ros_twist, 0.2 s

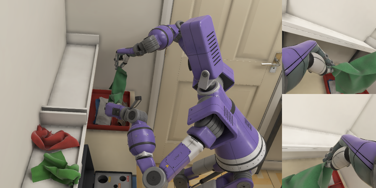R 547 -142 403, 26 13 -96, 91 -37 20, 0, tips 15 39 125, 25 48 125, 6 50 127, -10 43 56. L 525 20 283, 22 -82 -52, -97 -22 -8, 0, tips 14 -41 125, 25 -49 125, 6 -48 125, -10 -43 56. Base. Camera 242 1267 1305, 10 -80 -59, -98 -19 9

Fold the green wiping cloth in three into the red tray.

right_twist: {linear: {x: 0.014, y: -0.028, z: -0.012}, angular: {x: 0.05, y: 0.02, z: 0.28}}
right_gripper: {position: 0.000}
right_thumb: {thumb_x: 0.000, thumb_y: 0.000, thumb_z: 0.000}
right_index: {index_x: 0.000, index_y: 0.000, index_z: 0.000}
right_middle: {middle_x: 0.000, middle_y: 0.000, middle_z: 0.000}
right_ring: {ring_x: 0.000, ring_y: 0.000, ring_z: 0.000}
left_twist: {linear: {x: -0.004, y: 0.010, z: 0.047}, angular: {x: 0.40, y: 0.02, z: -0.10}}
left_gripper: {position: 0.000}
left_thumb: {thumb_x: 0.000, thumb_y: 0.000, thumb_z: 0.000}
left_index: {index_x: 0.000, index_y: 0.000, index_z: 0.000}
left_middle: {middle_x: 0.000, middle_y: 0.000, middle_z: 0.000}
left_ring: {ring_x: 0.000, ring_y: 0.000, ring_z: 0.000}
cmd_vel: {linear: {x: 0.000, y: 0.000}, angular: {z: 0.00}}
